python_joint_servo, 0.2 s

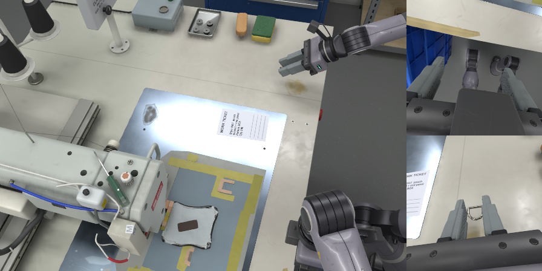R joints 121 82 -120 117 -119 41 42, 526 -373 63, 82 12 -57, 14 -99 0, 27. L joints 126 40 -96 98 120 -104 60, 399 195 173, 0 0 -100, 0 -100 0, 94. Torso joints 163. Camera 479 442 936, 20 -51 -84, -96 -28 -7
right.servo_j([2.116, 1.422, -2.096, 2.043, -2.083, 0.720, 0.732])
right.gripper.move(0.027)
left.servo_j([2.204, 0.697, -1.667, 1.706, 2.099, -1.809, 1.050])
left.gripper.move(0.094)
torso.move(0.163)

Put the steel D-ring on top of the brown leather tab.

right.servo_j([2.085, 1.351, -2.078, 2.061, -2.155, 0.742, 0.857])
right.gripper.move(0.018)
